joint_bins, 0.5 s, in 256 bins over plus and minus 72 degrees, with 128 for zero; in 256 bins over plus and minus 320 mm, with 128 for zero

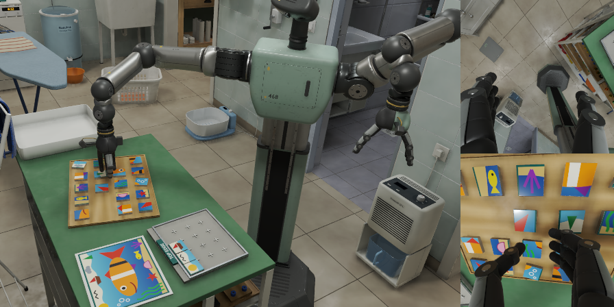R joints 107 100 -117 95 -76 -1 -128, 347 -620 69, 9 5 -99, -83 -54 -10, 39, tips 0 -29 145, 23 27 147, 0 28 147, -23 28 147. L joints -19 140 36 113 -74 44 -126, 453 303 382, 0 0 -100, 0 -100 0, 126, tips 0 76 145, 23 -74 147, 0 -74 147, -23 -74 147. Torso joints 815. Base. Camera 1637 46 1003, -85 -14 -51, -20 98 7

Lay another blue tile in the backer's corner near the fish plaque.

112 132 135 112 135 137 111 79 128 128 128 128 128 128 128 128 128 128 128 128 128 128 128 128 128 128 128 255 128 128 128 128 128 128 128 128 128 128 128 128 128 128 128 128
